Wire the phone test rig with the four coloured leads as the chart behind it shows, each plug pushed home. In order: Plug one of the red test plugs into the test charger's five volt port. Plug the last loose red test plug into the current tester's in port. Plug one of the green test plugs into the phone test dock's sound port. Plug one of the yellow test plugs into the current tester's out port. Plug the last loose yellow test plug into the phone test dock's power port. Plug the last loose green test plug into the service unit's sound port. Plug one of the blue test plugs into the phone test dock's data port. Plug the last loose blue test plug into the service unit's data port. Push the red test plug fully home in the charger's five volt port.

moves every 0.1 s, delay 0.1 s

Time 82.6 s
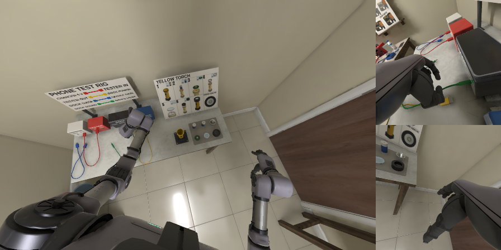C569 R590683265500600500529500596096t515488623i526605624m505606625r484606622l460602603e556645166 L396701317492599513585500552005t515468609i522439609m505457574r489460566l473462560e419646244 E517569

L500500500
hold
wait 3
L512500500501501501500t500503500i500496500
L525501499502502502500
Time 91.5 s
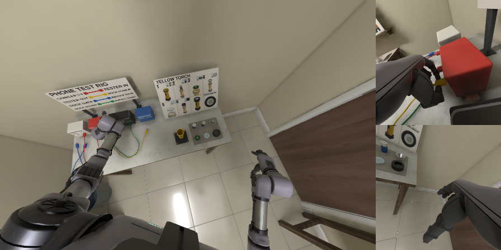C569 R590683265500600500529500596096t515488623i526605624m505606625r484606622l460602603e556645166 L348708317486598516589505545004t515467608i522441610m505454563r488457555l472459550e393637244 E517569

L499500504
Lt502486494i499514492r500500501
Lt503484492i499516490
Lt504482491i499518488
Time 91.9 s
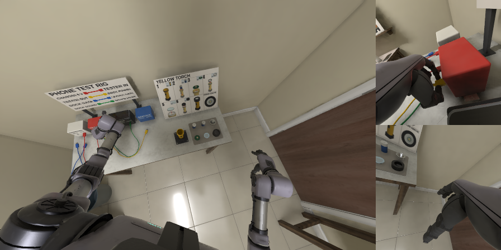C568 R597687267500600500530500595096t515488623i526605624m505606625r484606622l460602603e563649168 L355712321486598516589505545004t514467608i522441610m505454563r488457556l472459550e401640248 E517569

Lt504479488i498520485
L500498505500499500500t505477487i498522484
L500498507
L500498510500499500500
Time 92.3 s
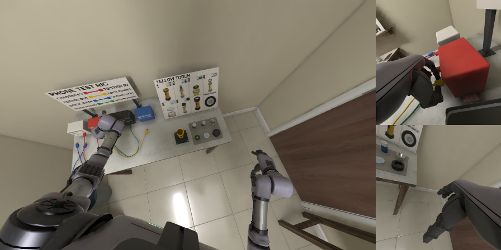C569 R595688271500600500528500596096t515488623i526605624m505606625r484606622l460602603e564649171 L353712320486598515588505548003t513466608i522441610m505454563r488457556l472459550e400641249 E517569

L500497512501498500500
L501496514501498500500
L502496514501498500500
L502496514
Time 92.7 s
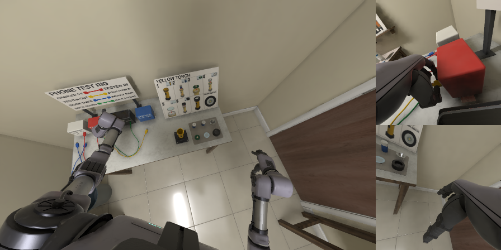C569 R595688270500600500528500596096t515488623i526605624m505606625r484606622l460602603e564649172 L352712323486598514586505551003t511465608i522440611m505454563r488457556l472459550e402640254 E517569

hold
L501497510t509478487i498523482
L499497510501502500500
hold
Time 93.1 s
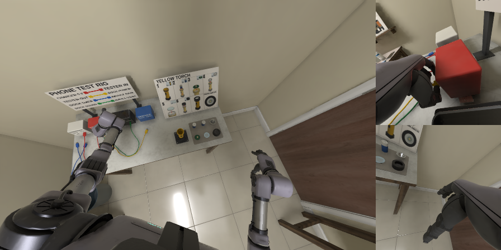C569 R595688270500600500528500596096t515488623i526605624m505606625r484606622l460602603e564649172 L352712323485598514586506551002t510465608i522440611m505454563r488457556l472459550e402640255 E517569

hold
L500497510
hold
Lt510478487
L501498506501502500500
L501498502
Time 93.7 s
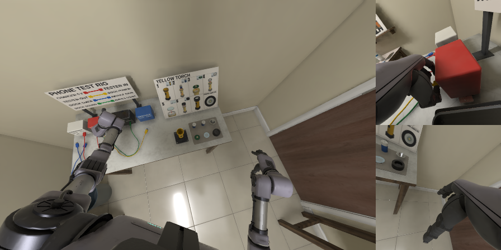C569 R595688271500600500528500596096t515488623i526605624m505606625r484606622l460602603e564649172 L352712323486598514587506549003t510465608i522440611m505454563r488457556l472459550e402640254 E517569

L501499500501503500500
L501501498
L500501498500502500500t510478487i498524482
Lt510479488i499522483
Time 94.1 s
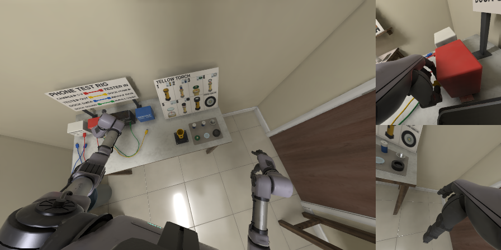C569 R590683265500600500529500596096t515488623i526605624m505606625r484606622l460602603e556645166 L347708320486598516589505545003t512465608i522441611m505454563r488457556l472459550e394637248 E517569

Lt509481489i499520485r500500499
Li499521485
L500500500t508478487i498523483
Lt508477486i499523482
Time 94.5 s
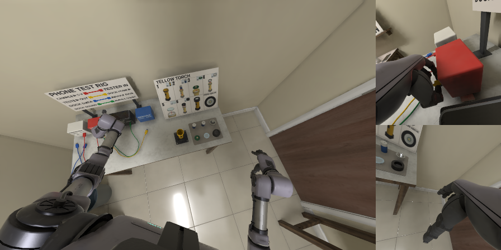C569 R590683265500600500529500596096t515488623i526605624m505606625r484606622l460602603e556645166 L347708319486598516589505545003t514466608i522441610m505454563r488457555l472459550e394637247 E517569

Lt507479488i498521484
Lt507484491i499517488m500500499
Lt505489495i499512493
Lt502496499i500504498
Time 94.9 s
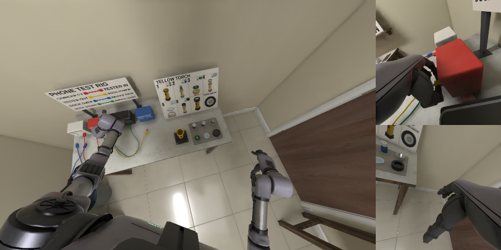C569 R590683265500600500529500596096t515488623i526605624m505606625r484606622l460602603e556645166 L347708319486598516589505545003t514466608i522441610m505454562r488457555l472459550e394637247 E517569

L499500501t499500500i500500501m500500501
Li500499500m500500501
Lt500501500i500499500
Li500499499
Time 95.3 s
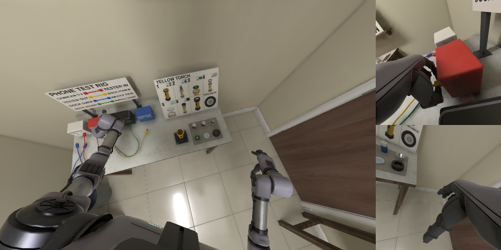C569 R590683265500600500529500596096t515488623i526605624m505606625r484606622l460602603e556645166 L347708320486598516589505545006t513468609i522439611m505454563r488457555l472459550e394637248 E517569

L500500500t501503500i500497500
Lt502505500i501494499m500501503r500501503l500501503
Lm500501506r500503506l500501504
Lt501502500r500502507l500501504
Lm500500506r500502506l500501505
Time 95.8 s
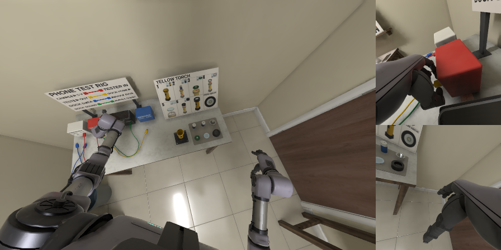C569 R590683265500600500529500596096t515488623i526605624m505606625r484606622l460602603e556645166 L347708320486598516589505545012t515473609i522436609m505456567r488459559l472460553e394637248 E517569

Lt500499500i500497501m500500505r500500505l500501504
Lm500501505l500501504
Lr500500502
Ll500501502
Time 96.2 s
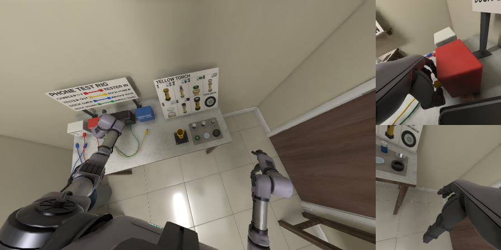C569 R590683265500600500529500596096t515488623i526605624m505606625r484606622l460602603e556645166 L347708320486598516589505545012t515472609i523434609m505456573r489460565l473462558e394637248 E517569

hold
L500499499i500500501
L501493496
L502486492i500501500
L504485483i500502500
